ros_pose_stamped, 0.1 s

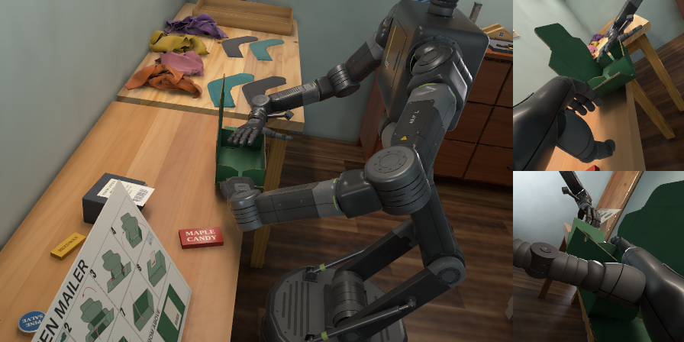R 393 -67 804, -5 66 -75, 24 74 63, 96, tips 122 1 40, 27 144 97, 4 153 102, -18 145 98, -44 120 88. L 396 278 861, 10 -44 -89, -21 87 -45, 54, tips 14 -12 124, 21 -81 125, 4 -81 125, -12 -81 122, -28 -84 109. Base. Camera 359 1249 1580, 1 -85 -53, -99 -9 13
right_pose: {position: {x: 0.3927, y: -0.0669, z: 0.8039}, orientation: {x: -0.105, y: -0.930, z: -0.346, w: 0.066}}
right_gripper: {position: 0.0960}
right_thumb: {thumb_x: 0.1216, thumb_y: 0.0014, thumb_z: 0.0402}
right_index: {index_x: 0.0268, index_y: 0.1436, index_z: 0.0966}
right_middle: {middle_x: 0.0045, middle_y: 0.1532, middle_z: 0.1020}
right_ring: {ring_x: -0.0179, ring_y: 0.1446, ring_z: 0.0976}
right_little: {little_x: -0.0444, little_y: 0.1199, little_z: 0.0880}
left_pose: {position: {x: 0.3960, y: 0.2775, z: 0.8609}, orientation: {x: -0.113, y: 0.966, z: -0.230, w: 0.025}}
left_gripper: {position: 0.0542}
left_thumb: {thumb_x: 0.0145, thumb_y: -0.0120, thumb_z: 0.1239}
left_index: {index_x: 0.0212, index_y: -0.0812, index_z: 0.1251}
left_middle: {middle_x: 0.0037, middle_y: -0.0813, middle_z: 0.1251}
left_ring: {ring_x: -0.0124, ring_y: -0.0814, ring_z: 0.1218}
left_little: {little_x: -0.0275, little_y: -0.0840, little_z: 0.1092}
base: {forward: 0.0000, left: 0.0000, turn_left: 0.000}

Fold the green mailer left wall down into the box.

right_pose: {position: {x: 0.3914, y: -0.0667, z: 0.7988}, orientation: {x: -0.108, y: -0.928, z: -0.348, w: 0.076}}
right_thumb: {thumb_x: 0.1217, thumb_y: 0.0004, thumb_z: 0.0394}
right_index: {index_x: 0.0270, index_y: 0.1428, index_z: 0.0973}
right_middle: {middle_x: 0.0045, middle_y: 0.1527, middle_z: 0.1021}
right_ring: {ring_x: -0.0176, ring_y: 0.1442, ring_z: 0.0978}
right_little: {little_x: -0.0383, little_y: 0.1245, little_z: 0.0834}
left_pose: {position: {x: 0.3967, y: 0.2760, z: 0.8609}, orientation: {x: -0.111, y: 0.966, z: -0.234, w: 0.025}}
left_gripper: {position: 0.0543}
left_thumb: {thumb_x: 0.0145, thumb_y: -0.0121, thumb_z: 0.1240}
left_index: {index_x: 0.0212, index_y: -0.0814, index_z: 0.1251}
left_ring: {ring_x: -0.0124, ring_y: -0.0816, ring_z: 0.1218}
left_little: {little_x: -0.0275, little_y: -0.0837, little_z: 0.1092}
base: {forward: 0.0001, left: 0.0000, turn_left: 0.000}
